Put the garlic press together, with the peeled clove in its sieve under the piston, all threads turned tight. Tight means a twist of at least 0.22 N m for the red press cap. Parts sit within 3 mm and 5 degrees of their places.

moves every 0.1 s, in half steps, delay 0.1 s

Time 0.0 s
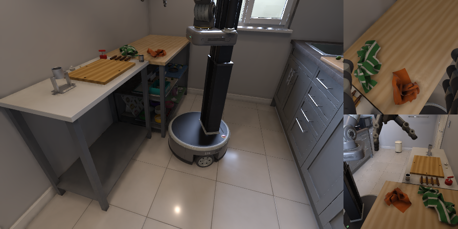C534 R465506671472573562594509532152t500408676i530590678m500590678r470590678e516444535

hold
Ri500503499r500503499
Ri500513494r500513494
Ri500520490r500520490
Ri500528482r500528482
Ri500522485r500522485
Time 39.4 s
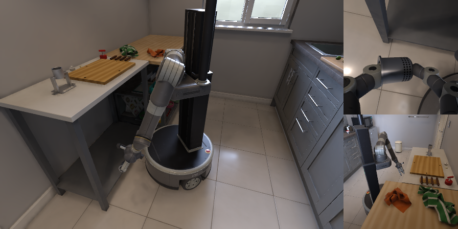C534 R431715431450586511514496599032t500472674i530595676m500526678r470599675e501562424

R500468500e500468500
R500466500e500468500
R500466500e500466500
R500468500e500468500
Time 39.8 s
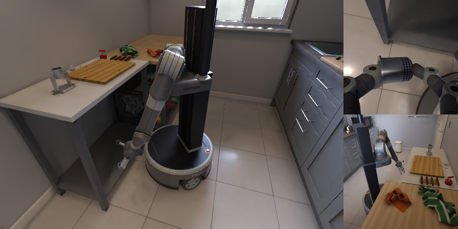C534 R431707431450586511514496599032t500472674i530595676m500526678r470599675e501555424

R500470500e500470500
R500470502e500470500
R500468502e500468500
R500468500e500468500
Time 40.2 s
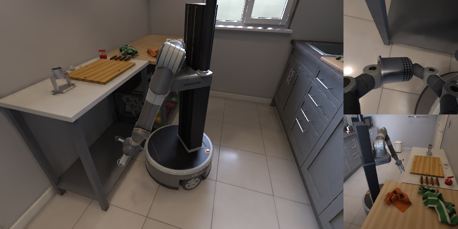C534 R431701432450586511514496599032t500472674i530595676m500526678r470599675e501548424

R500468500e500470500
R500470500e500470500
R500474500e498476500
R500482500e499482498
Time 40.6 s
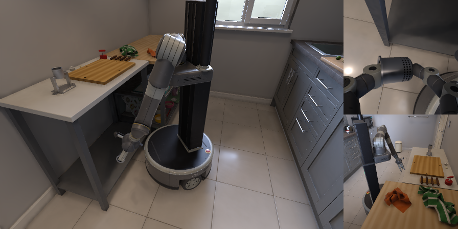C534 R431694432450586511514496599032t500472674i530595676m500526678r470599675e501542424

R500488500e500488498
hold
hold
hold
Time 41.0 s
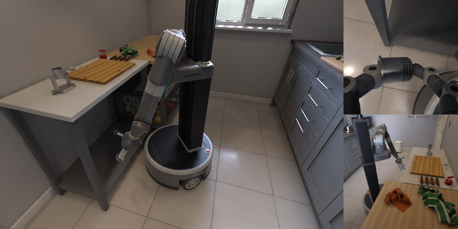C534 R431692432450586511514496599032t500472674i530595676m500526678r470599675e501541423

hold
hold
R502472500499496498500
R506444501497492493500
R509424506498492489500
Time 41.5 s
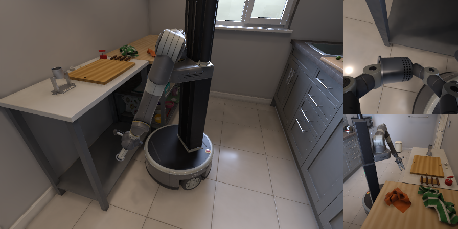C534 R431688431451587509512497599032t500472674i530595676m500526678r470599675e498532425

R510412511499492487500
R509406514501494486500
R506408520501496486500
R507408524501498486500
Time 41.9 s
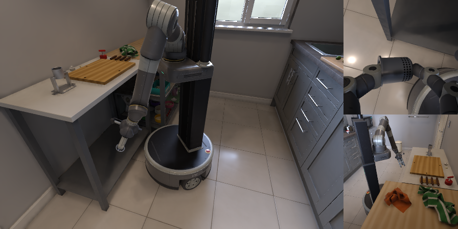C534 R433668434459591506506496600032t500472674i530595676m500526678r470599675e495510433

R503410531501502486500
R503412533501504486500
R500414537501504486500
R498416543501506486500
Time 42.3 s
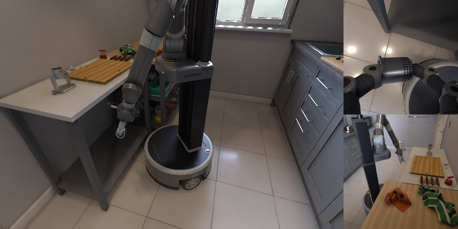C534 R434648441469595506506495600032t500472674i530595676m500526678r470599675e506495442

R497418547501510488500
R495418548501512488500
R492420552501512486500
R489424557503512486500
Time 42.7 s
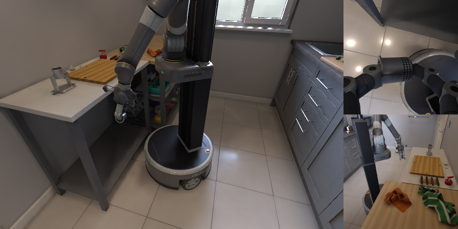C534 R434630451479598508513495599032t500472674i530595676m500526678r470599675e509483452

R486426558503514488500
R486428560501516488500
R486432562501518488500
R481434565501518488500
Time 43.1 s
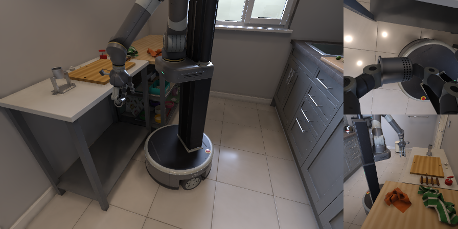C534 R432614465490599509523493597032t500472674i530595676m500526678r470599675e509475463

R480436567500518490500
R477438571500520490500
R475442572500520490500
R471446573500520490500
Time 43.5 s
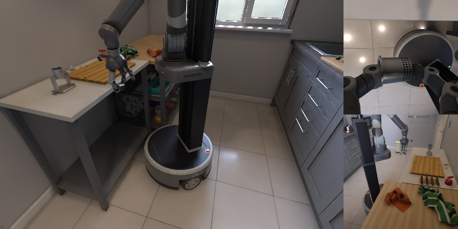C534 R428600480500600509536491593032t500472674i530595676m500526678r470599675e505469472

R468450575500520492500
R465454578500520492500
R465458578502522492500e455494518
R461464579501520494500
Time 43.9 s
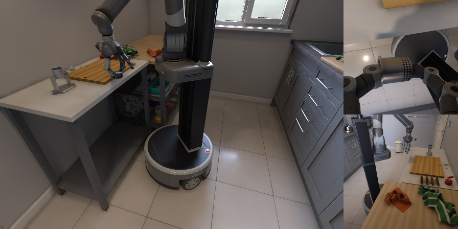C534 R421589498508599508550489586032t500472674i530595676m500526678r470599675e496466477

R459470581501518496500
R453478579501518496500
R449486577503518497500
R446496576504514499500
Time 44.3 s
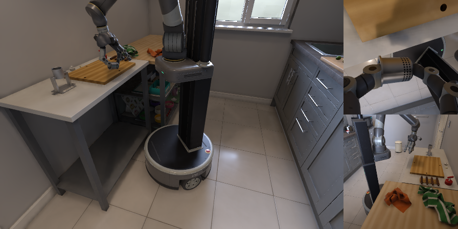C534 R412583515513599507562487578032t500472674i530595676m500526678r470599675e482468479

R442504573503510503500
R438514566505508505500
R433526558507506506500
R431536548508500508500
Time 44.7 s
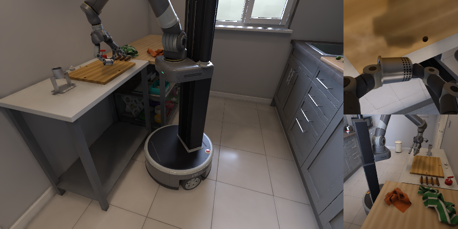C534 R399585531512599509568485572032t500472674i530595676m500526678r470599675e464476479

R434542538510496511500
R449538525508494510500
R464532512506494508500
R481524504
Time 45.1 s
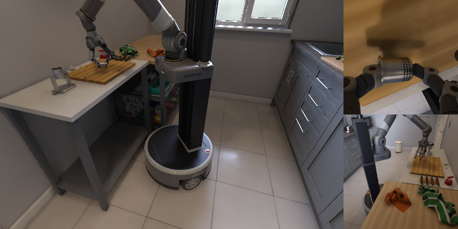C534 R386594539507599514567484573032t500472674i530595676m500526678r470599675e453483478

R494522499501498504500
R500520498
R500518498
hold
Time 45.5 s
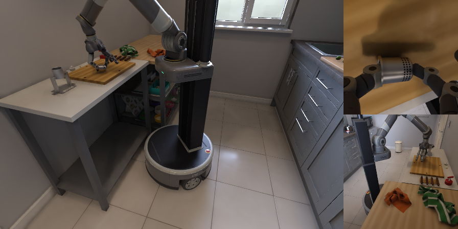C534 R384599539505599516566485574032t500472674i530595676m500526678r470599675e451485477

hold
Rt500503500m500485494
R500504498t500501500m500495498
Rt500499500m500501500
Rt500497500m500502500
Rt500495501m500502500
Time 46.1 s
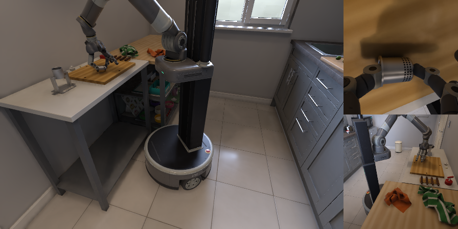C534 R384600539505599516566485574033t500472673i530595676m500529678r470599675e451485477

Rt500494501m500503500
Rt500483502i500514492m500513500r500512492
Rt500470502i500517491m500520500r500515491
Rt500467501i500517490m500519500r500516490
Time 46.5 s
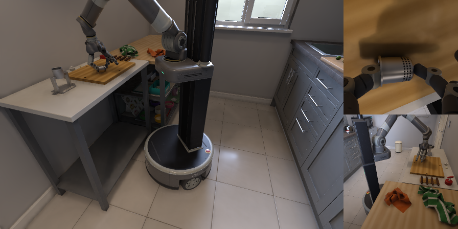C534 R384600539505599516566485574049t500464674i530601673m500536678r470604672e451485477

Rt500481500i500515490m500512500r500514489
Rt500497500i500513490r500508493
Rt500505500i500511492
R500496500r500507494
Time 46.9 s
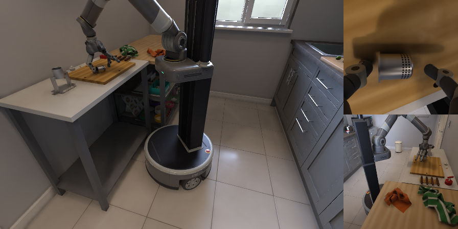C534 R384600539505599516566485574086t500442675i530620661m500551678r470617664e451485477

R500482500i500503497
R500468500499496498500
R500468500495484495500r500505496
R496476499492472492500
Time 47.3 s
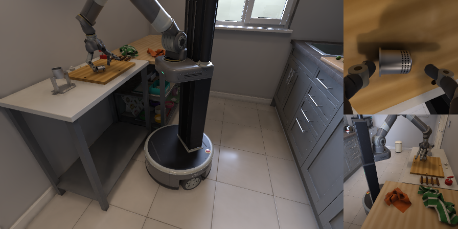C534 R384595539505599515563485576082t500446675i530624657m500551678r470622659e453482479

R492482498487458485500
R491486496487446478500
R491488496487442476500
R491490494489442475500
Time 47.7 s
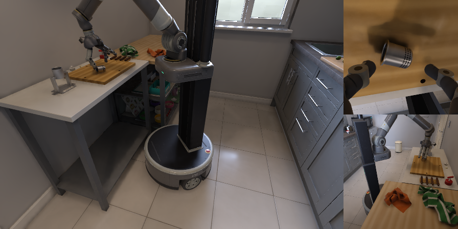C534 R383592538514599509531487594082t500446675i530624657m500551678r470625657e449480488

R491494494494442474500
R492496492496444474500
R492498492500446475500
R494498492502446476500
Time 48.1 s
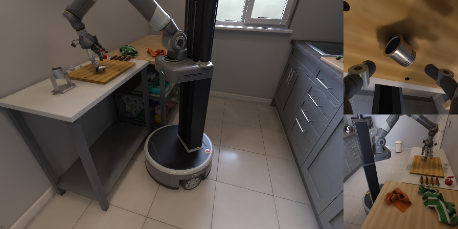C534 R381590536528595515484489598082t500446675i530624657m500551678r470625657e444484491

R494498490505448477500
R494500492507450477500
R496500493509454479500
R496502493510458484500
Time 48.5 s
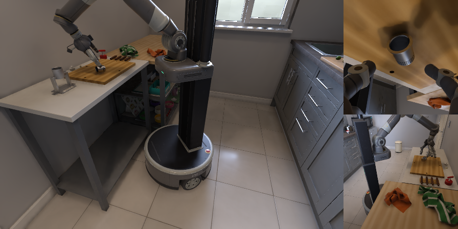C534 R380590535536588532445492583082t500446675i530624657m500551678r470625657e441488487

R497502493509468488500
R499504496506480493500
R498502500503490497500
hold
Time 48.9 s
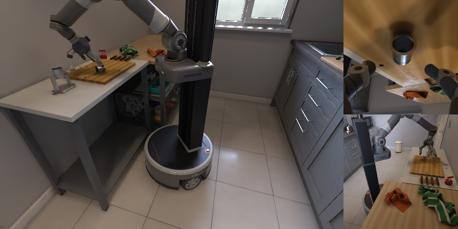C534 R379590534534583544428493569082t500446675i530624657m500551678r470625657e442489484

hold
hold
R493518503t500505500m500495500
R488536506
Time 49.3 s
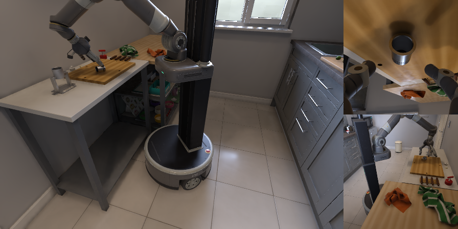C534 R379591534534583544428493569081t500447675i530624657m500551678r470625657e441490484

R491538504t500505500m500495500
R498532501t500505500m500495500
R500528500t500502500m500497500
R500524500t500506500i500498502m500491499r500497503
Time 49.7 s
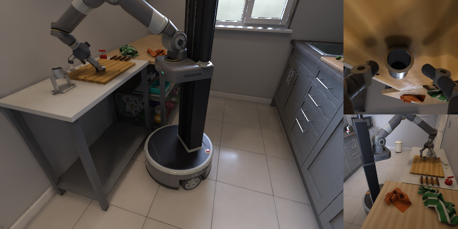C534 R377599535534583544428493569070t500452675i530624657m500545678r470625657e437494483

R500514500t500502500i500500501m500497500r500499500
Rt500507500i500498503m500490499r500497502
Rt500500501i500501499m500503501r500501499
Rr500505496
